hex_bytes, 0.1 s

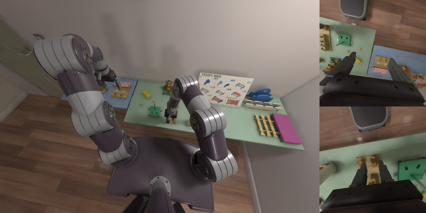R 86 831 369, 0 100 0, -99 0 15, 35. L -304 526 455, 0 100 0, -99 0 14, 94. Base. Camera 909, 0 86 51, 100 0 0

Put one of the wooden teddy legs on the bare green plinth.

7F4801823800800800A0A800800800800800800000800800800
